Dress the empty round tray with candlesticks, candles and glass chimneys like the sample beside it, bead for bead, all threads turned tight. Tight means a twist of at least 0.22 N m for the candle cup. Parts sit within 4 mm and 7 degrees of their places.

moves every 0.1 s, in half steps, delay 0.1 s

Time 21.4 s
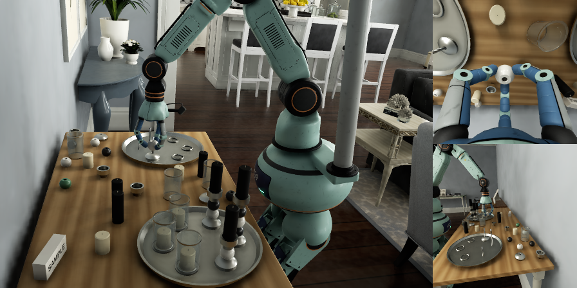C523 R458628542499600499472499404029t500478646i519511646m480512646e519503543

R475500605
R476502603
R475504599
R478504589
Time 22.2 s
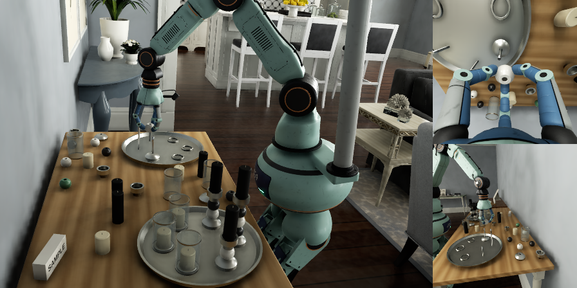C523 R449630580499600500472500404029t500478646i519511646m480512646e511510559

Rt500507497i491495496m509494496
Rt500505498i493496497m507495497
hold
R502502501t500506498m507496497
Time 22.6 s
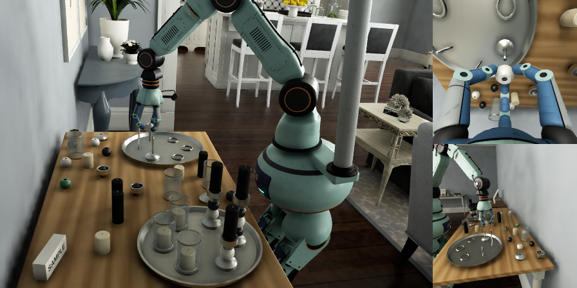C523 R449631581499600500472500404030t500477646i519511646m480511646e511510559

R513508504
R526516505
R518520503499500498500
R504520501
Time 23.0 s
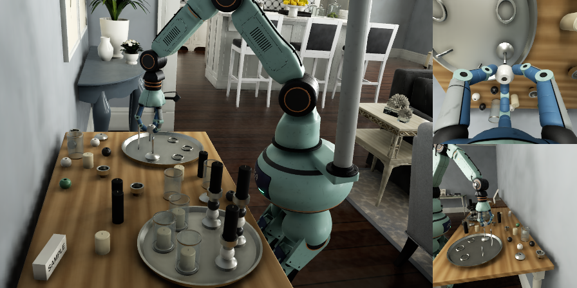C523 R452633582499600500472500404030t500477646i519511646m480512646e511510560

R498518499
R498514499
R500514500
R500516500
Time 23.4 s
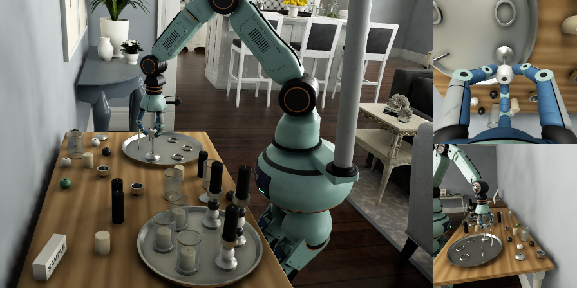C523 R452637582500600500472500404030t500477646i519511646m480512646e509512561

R500526500
R500536500
R500546500
R498550499
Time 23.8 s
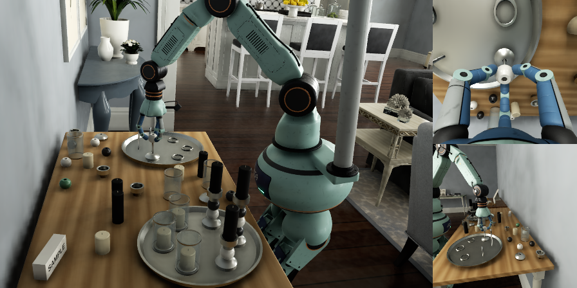C523 R452643582500600500472500404030t500477646i519511646m480512646e506516562

R500546500
R500534500
R500520500
R500510500
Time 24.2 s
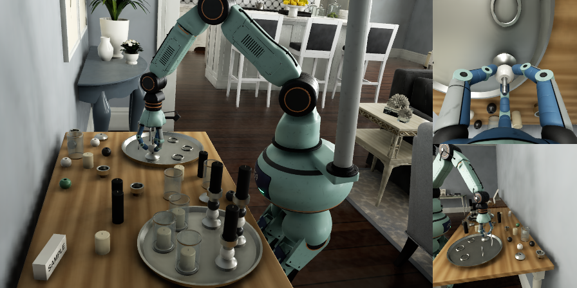C523 R452653582500600500472500404030t500477646i519511646m480512646e502521563

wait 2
R500502500t500506498i494496497m506496497
Rt500502499i498499499m502499499
Rt500499500i501501500m499501500
Rt500496500i503502500m497502500
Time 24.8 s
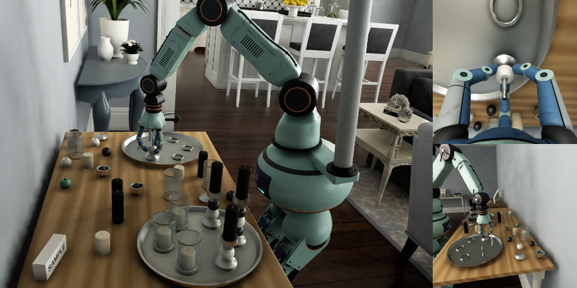C523 R452653582500600500472500404031t500476646i520512646m479512645e502521563

Rt500495500i504502500m496502500
Rt500493500i506503500m494503500
Rm496502501
Rt500497501
